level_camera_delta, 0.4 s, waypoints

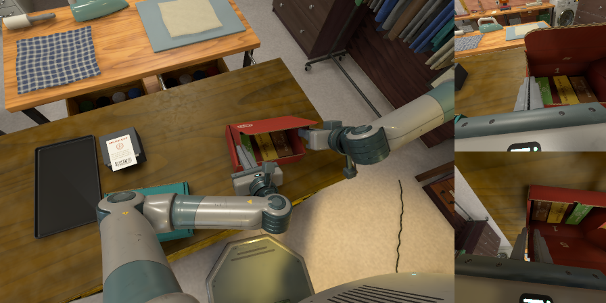R 288 636 370, -14 81 58, -98 -4 -17, 17. L 79 653 310, -22 49 84, 96 -5 28, 2. Base. Camera 781, 5 91 42, 100 -5 0

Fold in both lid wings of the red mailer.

R502488493488500497501 L500500500501500500498 B500500500
